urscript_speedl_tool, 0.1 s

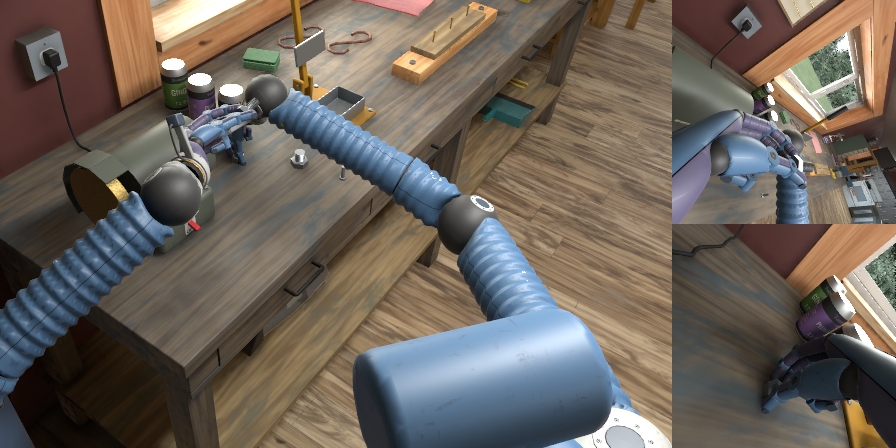R -168 947 1205, 0 100 0, -61 0 79, 24, tips 14 26 145, 24 65 142, 6 65 142, -9 32 65. L -118 645 932, 70 -10 70, 63 -38 -68, 20, tips 15 -26 144, 24 -63 142, 6 -60 142, -10 -36 57. Camera 964, 4 69 72, 100 -6 0

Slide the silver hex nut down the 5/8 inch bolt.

speedl(in_tool([-0.003, -0.006, -0.066, 0.00, 0.00, 0.00]), a=5) # right
rq_move(235) # right
set_thumb([0.000, 0.000, 0.000]) # right
set_index([0.000, 0.000, 0.000]) # right
set_middle([0.000, 0.000, 0.000]) # right
set_ring([0.000, 0.004, -0.015]) # right
speedl(in_tool([0.000, 0.000, 0.000, 0.00, 0.00, 0.00]), a=5) # left
rq_move(243) # left
set_thumb([0.000, 0.000, 0.000]) # left
set_index([0.000, 0.000, 0.000]) # left
set_middle([0.000, 0.000, 0.000]) # left
set_ring([0.000, 0.000, 0.000]) # left
